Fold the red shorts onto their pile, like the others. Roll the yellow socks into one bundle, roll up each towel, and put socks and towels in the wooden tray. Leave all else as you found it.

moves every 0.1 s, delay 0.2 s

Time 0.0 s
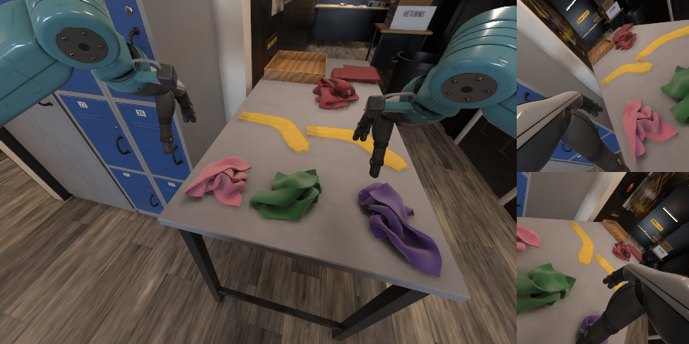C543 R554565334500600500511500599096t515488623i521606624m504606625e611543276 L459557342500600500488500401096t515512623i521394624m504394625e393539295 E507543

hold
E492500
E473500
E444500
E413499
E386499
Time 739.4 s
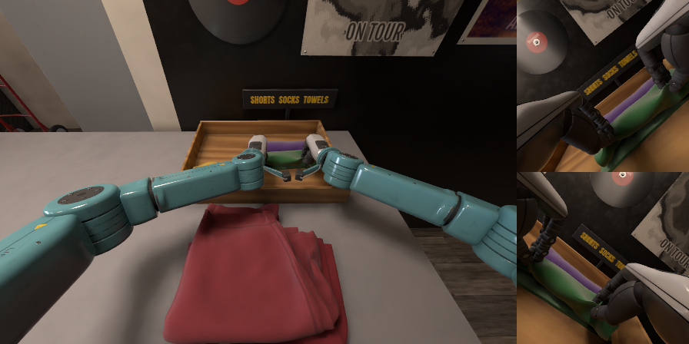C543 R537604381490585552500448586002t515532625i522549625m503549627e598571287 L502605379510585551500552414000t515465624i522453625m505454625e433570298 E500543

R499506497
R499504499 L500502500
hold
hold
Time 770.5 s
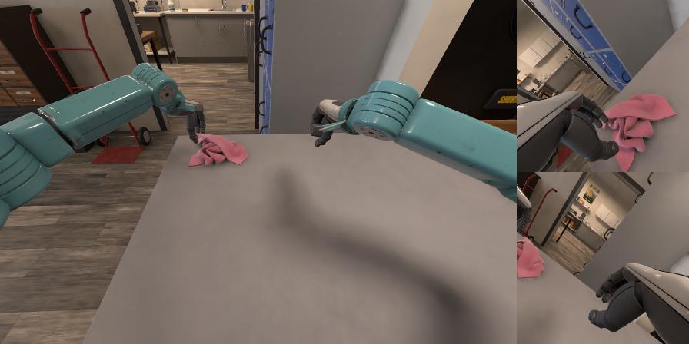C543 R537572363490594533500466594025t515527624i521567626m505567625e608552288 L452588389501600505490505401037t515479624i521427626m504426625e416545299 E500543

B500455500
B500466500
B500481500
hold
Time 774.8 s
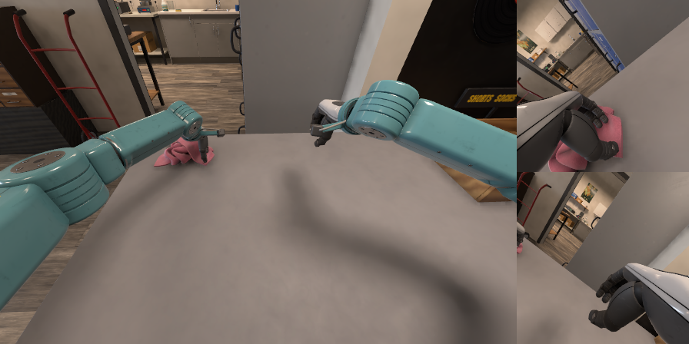C543 R537572363490594533500466594025t515527624i521567626m505567625e605552289 L452611394500600501519501402037t515479624i521427625m504426625e427555302 E500543

L500500500
hold
hold
hold
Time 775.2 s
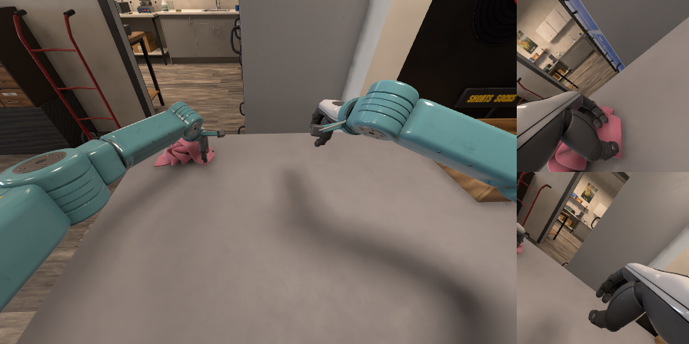C543 R537572363490594533500466594025t515527624i521567626m505567625e605552289 L452611394500600502519502402037t515479624i521427625m504427625e428555302 E500543

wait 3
L500502500
L500503500
L500504499
hold
Li501499500
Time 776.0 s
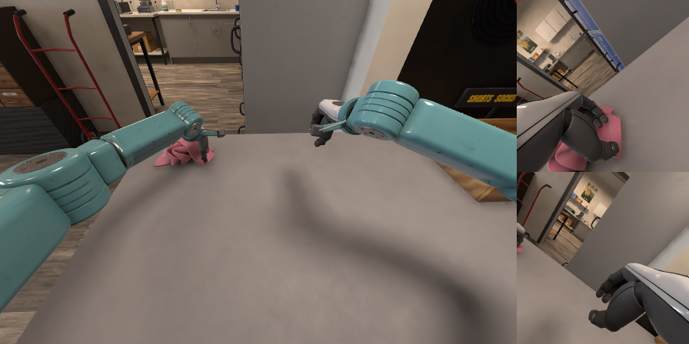C543 R537572363490594533500466594025t515527624i521567626m505567625e605552289 L452612394500600502519501402038t515479624i521427625m504427625e428555302 E500543

L500504500
hold
hold
Lt500498500i500500501m500502500
Lt500495500i500504500m500505500
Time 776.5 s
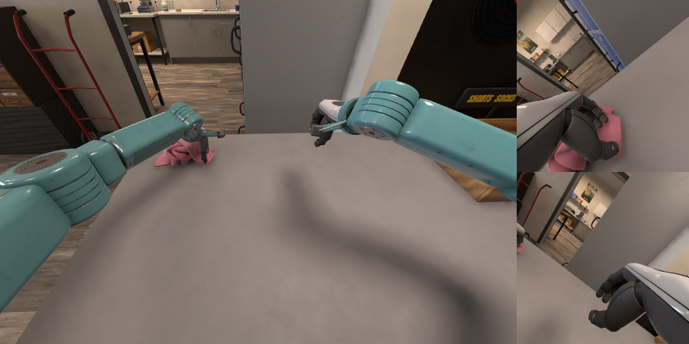C543 R537572363490594533500466594025t515527624i521567626m505567625e605552289 L452612394500600502520502402037t515479624i521427625m504427625e428556302 E500543

L500504499
Lt500496500i500505500m500505500
Lt500496500m500505500
L500504499t500496500i500504500m500505500
Lt500496500i500505500m500505500
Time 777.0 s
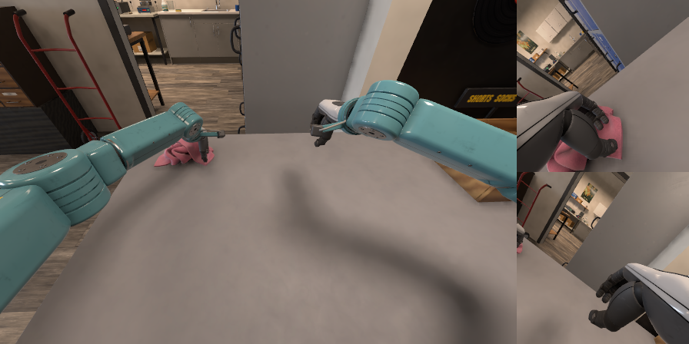C543 R537572363490594533500466594025t515527624i521567626m505567625e605552289 L452612394500600502519502402028t515474624i521430625m504432625e428556302 E500543

Lt500496500i500505500m500505500
L500504499t500496500i500505500m500505500
Lt500496500i500505500m500505500
Lt500496500i500505500m500505500
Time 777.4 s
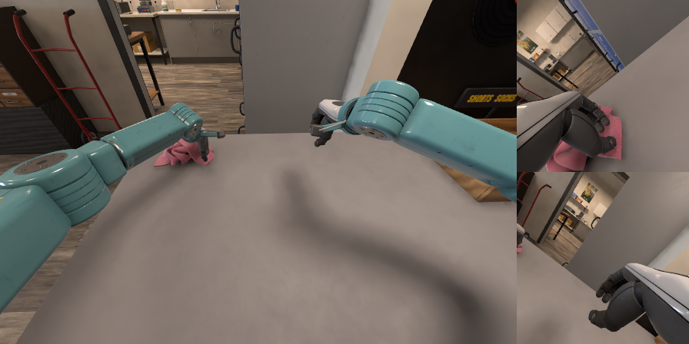C543 R537572363490594533500466594025t515527624i521567626m505567625e605552289 L452612394500600502519502402019t515470624i521434625m504438625e428556302 E500543

L500504500t500496500i500505500m500505500
Lt500496500i500505500m500505500
Lt500495500i500505500m500505500
L499504499t500495500i500506500m500505500
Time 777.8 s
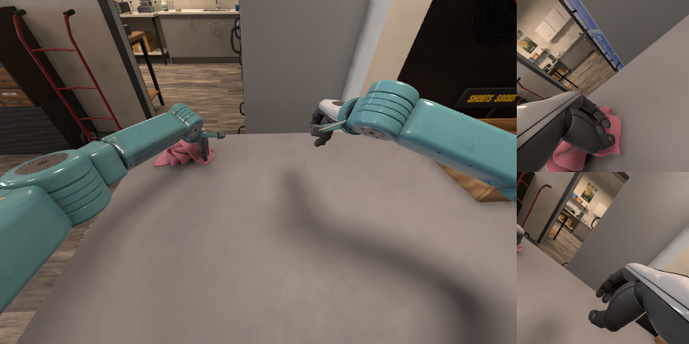C543 R537572363490594533500466594025t515527624i521567626m505567625e605552289 L452613394500600501519501402007t515465624i521441626m504445625e428556302 E500543

Lt500495500i500506500m500505500
Lt500494500i500507499m500505500
Lt500493499i500508498
L499505500t501493499
